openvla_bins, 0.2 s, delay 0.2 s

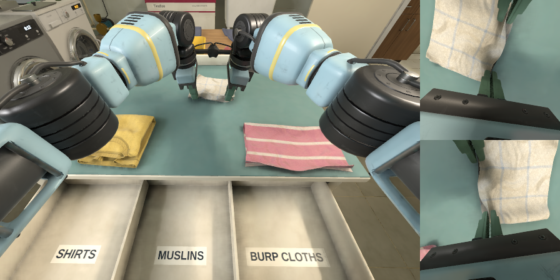R 62 -150 580, -18 53 82, 0 -84 54, 5. L -52 -154 580, 14 53 84, -1 85 -53, 3. Base. Head 0 48. Camera 1149, 0 -67 -74

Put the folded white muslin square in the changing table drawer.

128 124 121 135 128 128 15 128 124 121 136 128 128 0 128 128 128 128 128
